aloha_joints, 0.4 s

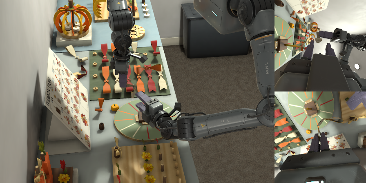R joints 94 12 -113 98 -68 1 -160, 430 -31 226, 0 0 -100, 40 91 0, 9. L joints 5 47 -38 98 -29 37 114, 403 94 222, 24 -97 0, 0 0 100, 42. Torso joints 734. Base. Camera 838 1339 1255, -26 -76 -60, -94 34 -2
[0.089, 0.816, -0.670, 1.711, -0.502, 0.648, 1.994, 0.45, 1.640, 0.205, -1.975, 1.713, -1.179, 0.014, -2.800, 0.10, 0.734, 0.000, 0.000, 0.000]

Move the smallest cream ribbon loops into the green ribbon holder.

[0.095, 0.799, -0.683, 1.693, -0.502, 0.637, 1.981, 0.45, 1.640, 0.204, -1.975, 1.712, -1.180, 0.014, -2.799, 0.07, 0.734, 0.000, 0.000, 0.000]
